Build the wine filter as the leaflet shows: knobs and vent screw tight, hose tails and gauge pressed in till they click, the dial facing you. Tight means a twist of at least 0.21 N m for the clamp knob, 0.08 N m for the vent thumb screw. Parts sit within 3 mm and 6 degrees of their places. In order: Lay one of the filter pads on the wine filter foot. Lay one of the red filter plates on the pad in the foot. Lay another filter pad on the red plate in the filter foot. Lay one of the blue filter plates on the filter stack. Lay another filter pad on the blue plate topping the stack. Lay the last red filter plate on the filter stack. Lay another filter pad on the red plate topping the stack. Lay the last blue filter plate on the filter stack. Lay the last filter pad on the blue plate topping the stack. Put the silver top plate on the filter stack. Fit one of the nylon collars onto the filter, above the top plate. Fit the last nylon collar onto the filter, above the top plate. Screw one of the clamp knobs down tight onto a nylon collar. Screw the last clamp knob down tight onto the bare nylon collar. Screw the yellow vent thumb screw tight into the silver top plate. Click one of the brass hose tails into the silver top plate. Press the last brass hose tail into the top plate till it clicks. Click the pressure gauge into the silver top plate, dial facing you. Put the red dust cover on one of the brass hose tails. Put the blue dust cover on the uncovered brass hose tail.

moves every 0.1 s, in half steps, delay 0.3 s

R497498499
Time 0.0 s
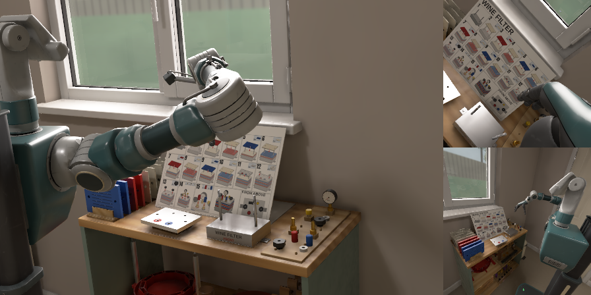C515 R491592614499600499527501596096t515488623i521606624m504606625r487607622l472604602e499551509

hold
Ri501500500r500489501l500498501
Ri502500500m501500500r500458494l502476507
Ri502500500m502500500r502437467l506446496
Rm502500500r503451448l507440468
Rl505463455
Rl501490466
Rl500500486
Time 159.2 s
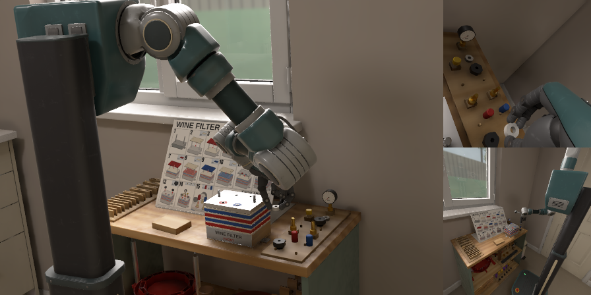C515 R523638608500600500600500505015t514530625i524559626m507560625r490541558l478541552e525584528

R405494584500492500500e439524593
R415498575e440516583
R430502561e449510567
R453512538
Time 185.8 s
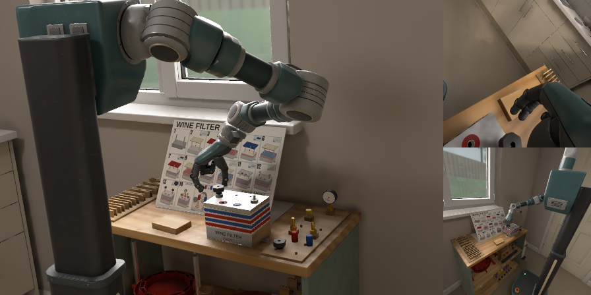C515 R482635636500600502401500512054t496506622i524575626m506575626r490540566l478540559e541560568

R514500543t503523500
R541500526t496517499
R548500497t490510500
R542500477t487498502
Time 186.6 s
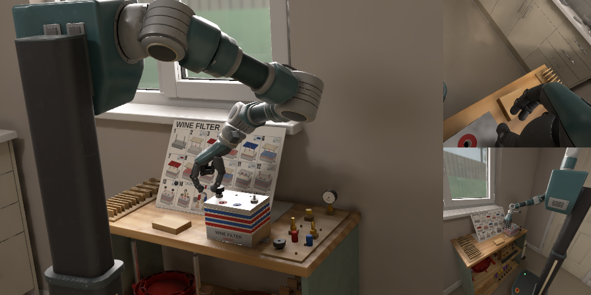C515 R483636638499600500401499513024t532536620i524575626m506575626r490540566l478540559e539561570

R497498499t493497500
Rt500501500
Rt504502500
hold
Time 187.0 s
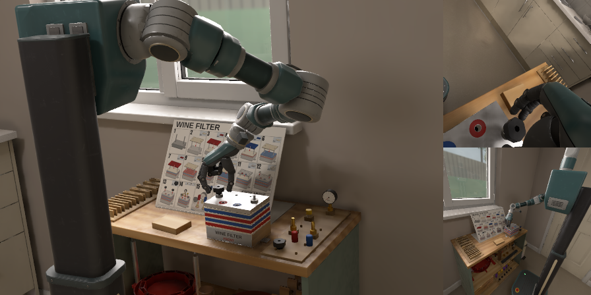C515 R488637638499600501401499512044t512516625i524575626m506575626r490540566l478540559e541561568

R494500499
R486496500
R473496492
R463496476
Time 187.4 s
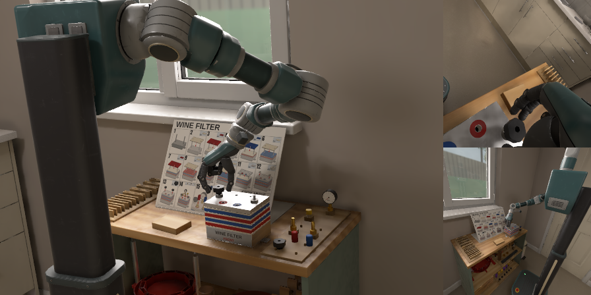C515 R488637638499600501401499512042t515518625i524575626m506575626r490540566l478540559e541560568

R456500476t501503500e502498499
R450500497500498500500t502507500
R459498525t500508500
R479498545t498508499
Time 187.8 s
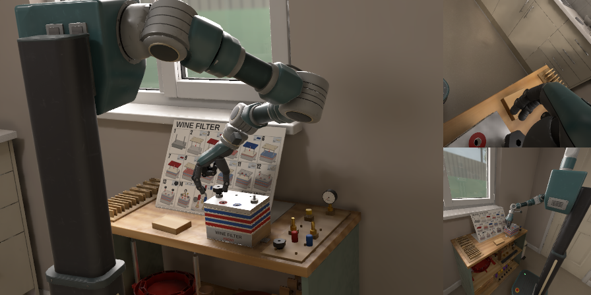C515 R483636635499600501401499512047t514513625i524575626m506575626r490540566l478540559e541561567

R509498547t494506499
R538500532t492500499
R550502503t492494500
R546502472t495489501
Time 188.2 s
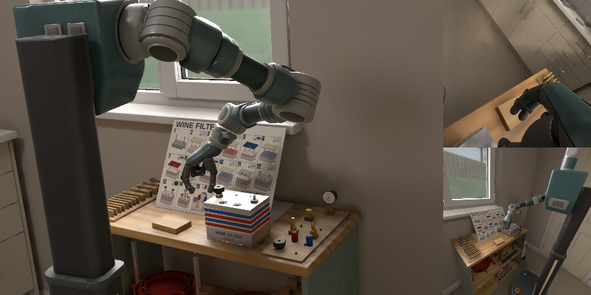C515 R476636640499600500401499511035t521525624i524575626m506575626r490540566l478540559e538562572

R521504452t500484503
R493504445t507483503
R464504457t513490503
R446504487t517501502
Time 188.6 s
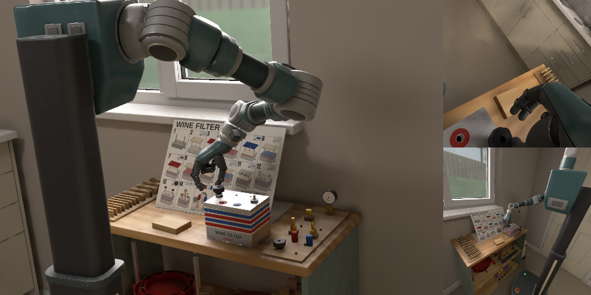C515 R484636641499600502401499511032t502528621i524575626m506575626r490540566l478540559e539561572

R453500524t511507501
R478498546t506511500
R509498547t499512499e489496531
R535500535t494510500
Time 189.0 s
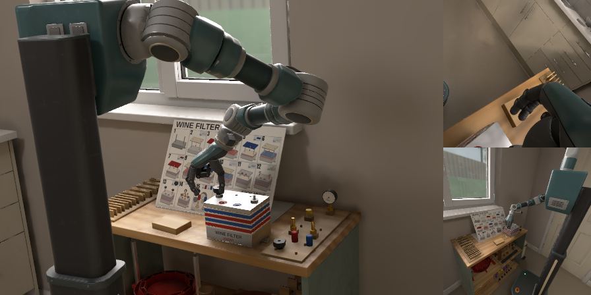C515 R478637635500600501401499511053t518507625i524575626m506575626r490540566l478540559e540562568

R548500511t489502500
R549502484t486492502
R531504467t484482504
R505506461t483473505
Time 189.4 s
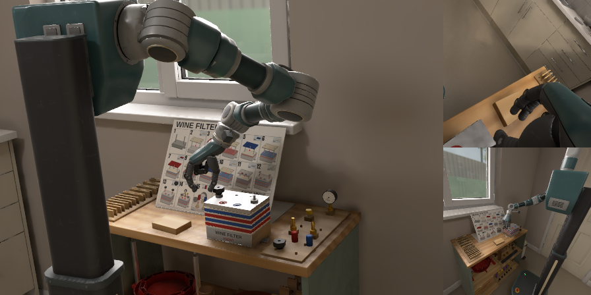C515 R479636641499600500401499512028t532532622i524575626m506575626r490540566l478540559e537562574

R484504472501500497500t483467505
R469504496t485466503
R470504524t487473501
R486504548t488480499
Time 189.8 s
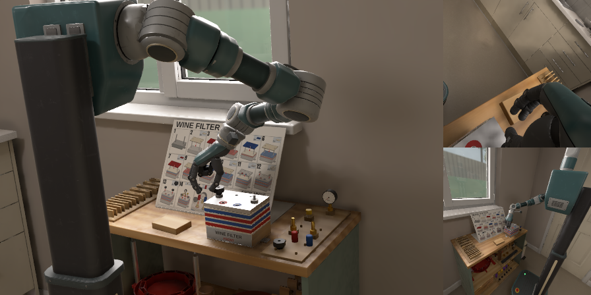C515 R481636635499600501401499511026t518534621i524575626m506575626r490540566l478540559e540561568

R514502553
R543502544t480492498
R559504524t475492499
R558504500t471488499e518486481
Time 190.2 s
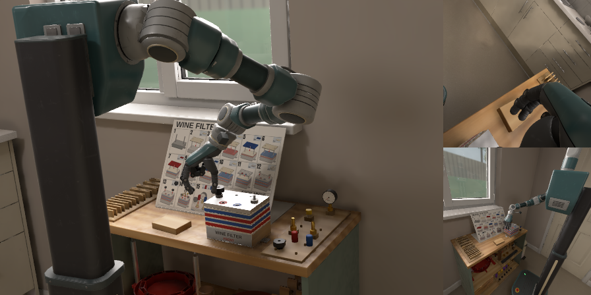C515 R476636637500600499401500513050t526510625i524575626m506575626r490540566l478540559e538562572

R539506484t469481499
R509506477t467480498
R468502480t484498497
R450498497t508510501
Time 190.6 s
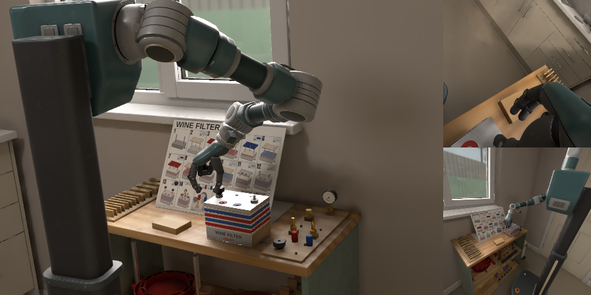C515 R483636637500600500401500513044t524516625i524575626m506575626r490540566l478540559e539561570

R455494520t514515502
R469494537t516524502
R489496538t511531500
R510496529t505537499
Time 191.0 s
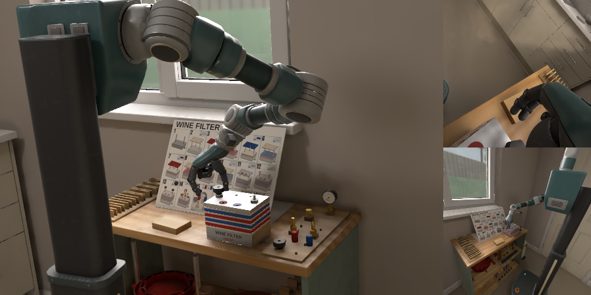C515 R480637636501600501401500513063t504497623i524575626m506575626r490540566l478540559e540561569

R520496506t501540497
R521498474t503536495
R521500460t506527494
R521502467t510521495e515490478
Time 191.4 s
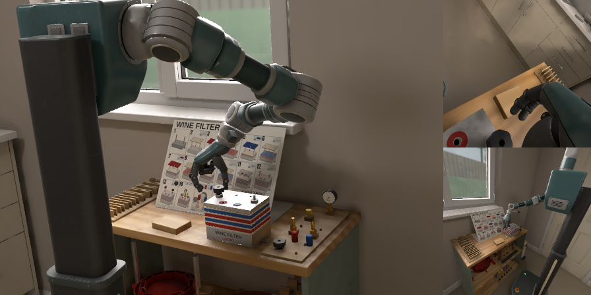C515 R483637643500600501401500512052t515508625i524575626m506575626r490540566l478540559e538562573

R513502477t514517496
Rt513514497
R493498497t509510498
Rt504505499
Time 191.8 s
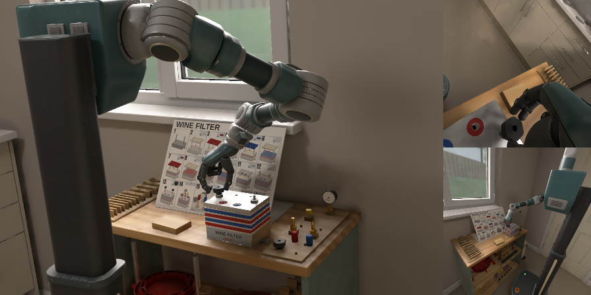C515 R488637638500600501401500511033t512527622i524575626m506575626r490540566l478540559e541560569

Rt500502500
Rt496500501i500496500m500497500
R495500503498500501500t494495502i500491500m500491500
R494500506498498501500t493495501i500493500m500494500
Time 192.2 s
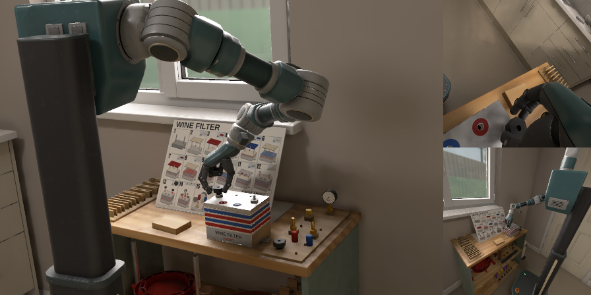C515 R489637637500600501401500511029t522531622i524575626m506575626r490540566l478540559e541560568

Rt495507498i499497499m500497498r500500499
R498498504500502500500t499527491i498492497m500492496r500500497l501500498
R498498501500508500500t503540482i498485494m500485492
R496498501500512500500t503542479i498482493m499482491r500500497l501500497
